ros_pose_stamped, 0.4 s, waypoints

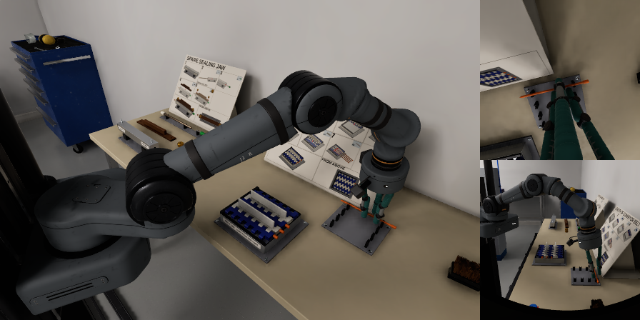R 741 -74 34, 19 7 -98, 79 -61 11, 24. Base. Camera 188 -461 589, 31 78 -55, 93 -38 -1
pose: {position: {x: 0.7406, y: -0.0743, z: 0.0342}, orientation: {x: 0.891, y: 0.442, z: 0.102, w: 0.009}}
gripper: {position: 0.0236}
base: {forward: 0.0000, left: 0.0000, turn_left: 0.000}

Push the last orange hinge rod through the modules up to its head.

pose: {position: {x: 0.7409, y: -0.0743, z: 0.0298}, orientation: {x: 0.891, y: 0.442, z: 0.102, w: 0.009}}
base: {forward: 0.0000, left: 0.0001, turn_left: 0.000}
